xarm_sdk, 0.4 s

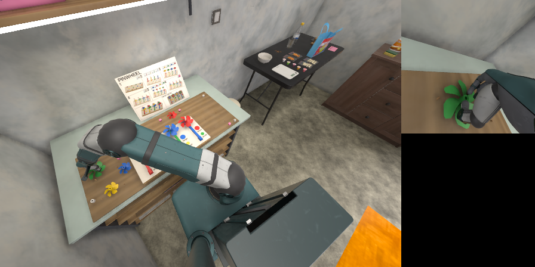R 501 528 23, 0 0 -100, 66 75 0, 10, tips 18 29 107, 18 65 108, 6 44 74. Base. Camera 1 139 752, 48 -27 -84, -49 -87 0
arm.set_servo_cartesian([500.9, 528.4, 23.0, -180.0, 0.0, 138.9])
arm.set_gripper_position(90)
arm.move_thumb(18.1, 29.2, 106.6)
arm.move_index(17.7, 64.9, 108.0)
arm.move_middle(6.2, 43.8, 73.8)
base.move(0.0, 0.0, 0.0)

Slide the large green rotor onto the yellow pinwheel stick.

arm.set_servo_cartesian([499.6, 529.9, 15.3, -180.0, 0.0, 138.9])
arm.set_gripper_position(24)
arm.move_thumb(17.1, 34.2, 106.6)
arm.move_index(17.7, 59.9, 108.0)
arm.move_middle(6.2, 43.8, 74.0)
